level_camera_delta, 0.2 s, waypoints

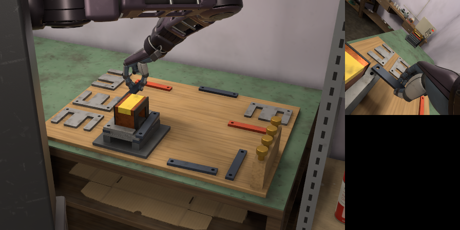R -92 605 1175, 0 100 0, -92 0 40, 14, tips 14 25 105, 19 52 106, 5 52 103, -9 36 47, -18 35 43. Base. Camera 700, 1 51 86, 100 -1 0

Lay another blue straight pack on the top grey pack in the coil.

R500500500500500500486t502523491i499485494m500492497r500500500l501499501 B500501500
